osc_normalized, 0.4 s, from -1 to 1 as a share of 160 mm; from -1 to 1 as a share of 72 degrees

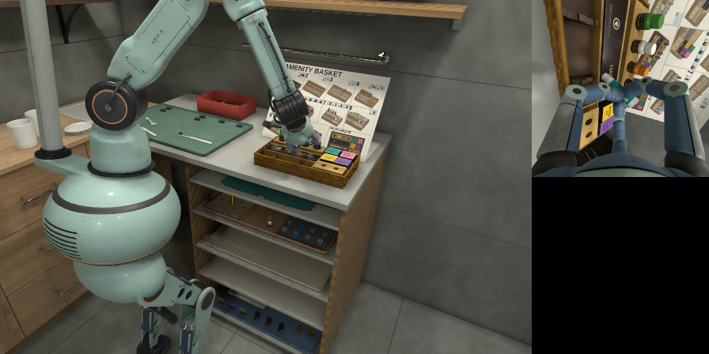R 363 -335 930, 72 14 -68, 68 -36 64, 9, tips 0 -5 131, 16 6 132, -15 6 133. Base. Camera -613 -718 1390, 77 40 -50, 47 -88 2

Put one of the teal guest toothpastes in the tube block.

[-0.103, -0.583, 0.005, -0.209, -0.121, 0.068, 1.00, 0.000, 0.000, 0.000, 0.000, 0.000, 0.000, 0.000, 0.000, 0.000, 0.000, 0.000, 0.000]
